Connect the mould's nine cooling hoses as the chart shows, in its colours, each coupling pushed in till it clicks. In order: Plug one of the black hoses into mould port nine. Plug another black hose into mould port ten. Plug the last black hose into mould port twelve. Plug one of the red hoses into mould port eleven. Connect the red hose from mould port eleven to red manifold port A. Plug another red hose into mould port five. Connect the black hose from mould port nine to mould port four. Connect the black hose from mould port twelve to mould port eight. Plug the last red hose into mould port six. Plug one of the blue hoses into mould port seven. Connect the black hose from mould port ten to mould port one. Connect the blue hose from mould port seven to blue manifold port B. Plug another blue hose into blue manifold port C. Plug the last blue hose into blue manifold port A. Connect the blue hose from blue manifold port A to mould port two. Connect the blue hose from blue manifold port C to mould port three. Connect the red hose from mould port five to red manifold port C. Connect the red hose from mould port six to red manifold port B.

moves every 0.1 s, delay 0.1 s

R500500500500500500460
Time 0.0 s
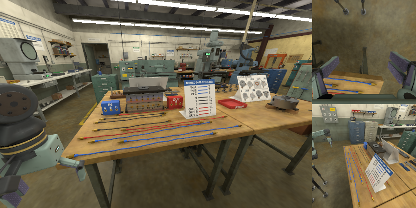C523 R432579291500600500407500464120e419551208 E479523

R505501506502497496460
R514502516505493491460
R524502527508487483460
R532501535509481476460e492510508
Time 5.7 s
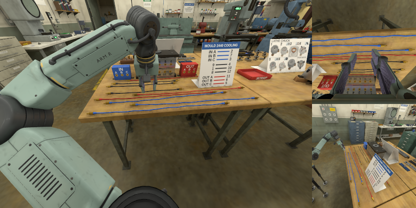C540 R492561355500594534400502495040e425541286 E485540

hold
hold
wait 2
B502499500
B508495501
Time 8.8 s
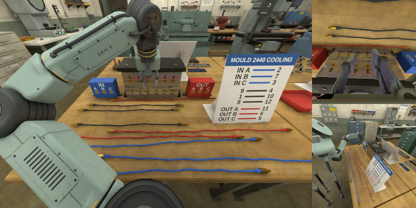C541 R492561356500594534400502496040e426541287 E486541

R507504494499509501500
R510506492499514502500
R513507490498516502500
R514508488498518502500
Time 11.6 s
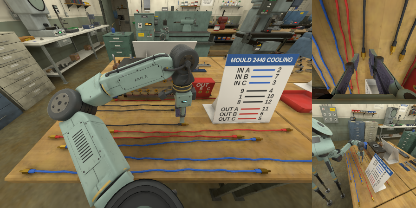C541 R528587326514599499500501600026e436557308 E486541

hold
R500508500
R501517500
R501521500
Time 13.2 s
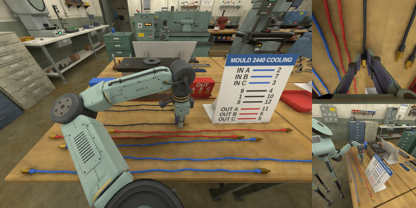C541 R528597327514599502500498600015e434562309 E486541

R500493498498499500500
R499480499
R495467503500495500500e502481495
R492463506500490500500e499477491
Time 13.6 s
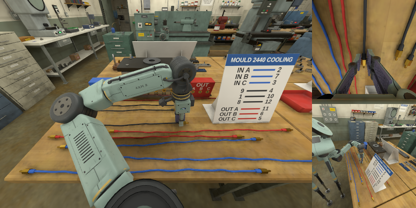C541 R528593326514599500499500600015e435560309 E486541

R488473510500486500500e495481488
R485488513500483500500
R483497515500481500500
R484498514501482500500
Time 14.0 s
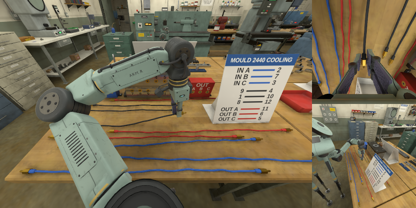C541 R523582330514599503480500598015e433553304 E486541

R484499513501482500500
R484499514501481500500
R484499514501482500500
R483499514501482500500e493493487
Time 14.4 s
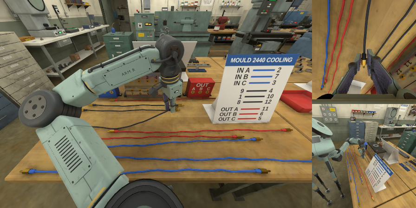C541 R516582336513599507454499589015e429551299 E486541

R483499513500482500500e494492487
R484498513500481499500e495492488
R484498514501481499500
R483499514501482500500
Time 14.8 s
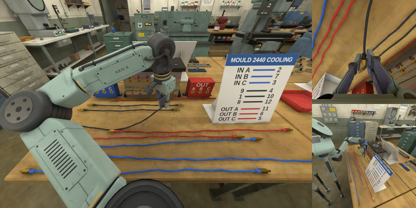C541 R509581342511599511431500573015e427548294 E486541

R484499513501482500500
R484499513500482500500
R484499513500481500500e499491492
R484499514501481500500e500490492
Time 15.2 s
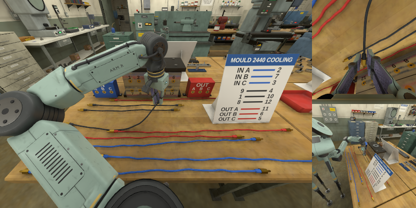C541 R502581348508599514414500552015e425546290 E486541

R484498513501482500500e500492493
R483498513501482500500
R483499514500481500500e499501500
R484500514500482500500e499508505
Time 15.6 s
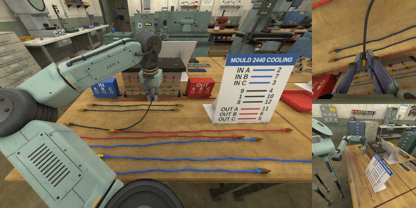C541 R495580354504599517403500526015e425543287 E486541

R486503517501484500500e501507507
R488507520501487500500e503503507
R493510521500492500500
R497512520
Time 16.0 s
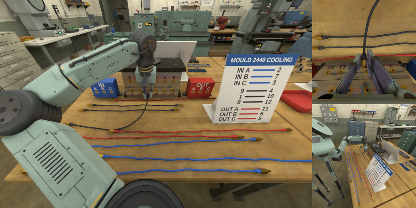C541 R489581361500599517400500503015e426545290 E486541

R500508512
R500503504
hold
hold
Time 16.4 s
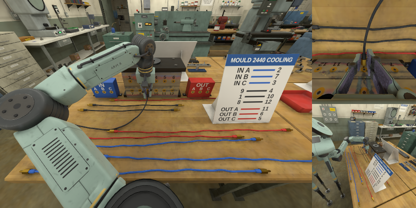C541 R488585366500599517400500500015e427547293 E486541

R500501502500499500500
R499501504500498500500
R499500507
R500499508
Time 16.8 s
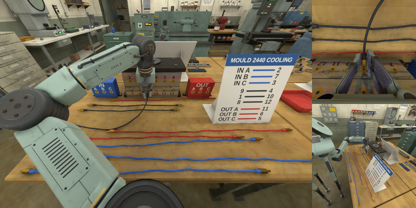C541 R488585367500598517400500498015e427547293 E486541

R500500509
R500499509
R499499510
R499499511
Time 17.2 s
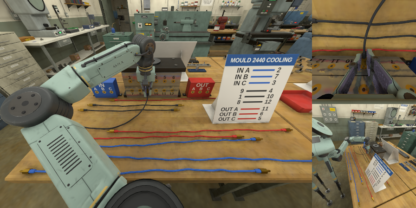C541 R488585370500599516400500498013e429547296 E486541

R499500511
R499501512
R499501511
Re504496502
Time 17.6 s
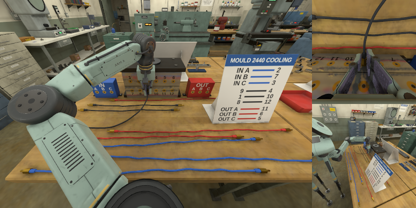C541 R488584373500598517400500498013e429548297 E486541

R499501503
R499501500
R499501498
R500501497
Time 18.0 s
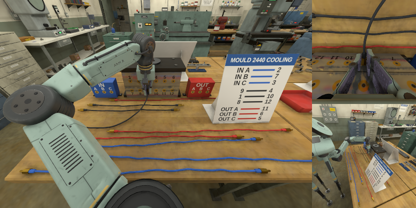C541 R488584373500598518400500498013e429546296 E486541

hold
hold
R499501497499500501513
hold
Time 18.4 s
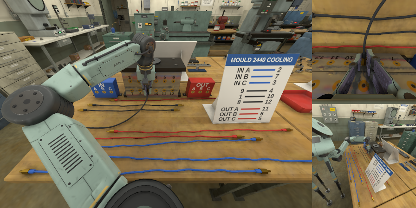C541 R488584373500598518400500498013e429546296 E486541

hold
hold
hold
hold
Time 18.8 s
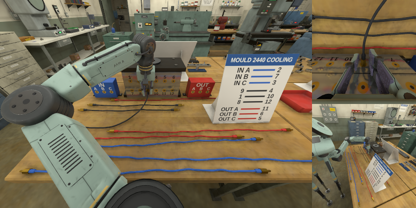C541 R487584372499598518400499498026e429546296 E486541

R501495496
R501487488
R502479480500503500500
R505474474500508500500
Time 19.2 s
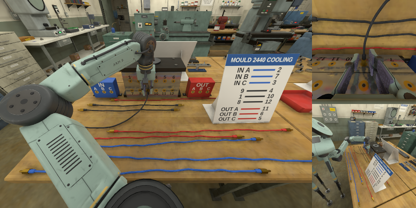C541 R488582370499598518400499498026e429545295 E486541

R509479477499513500500e498493492
R512490486499516500500e500498499
R514499493499518500500
R514502495499518500500
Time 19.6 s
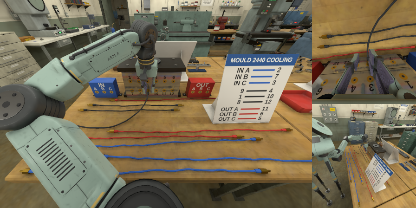C541 R491574361502598518401499515026e428543292 E486541

R514503495499519500500
R514503496499519500500
R514502496499518500500
R514502496500518500500e504504507
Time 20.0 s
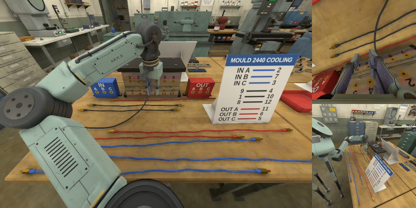C541 R497575359506599515409499541026e429547295 E486541

R513503495500518501500
R513503495500518501500
R514502496499518500500
R514502496499518500500
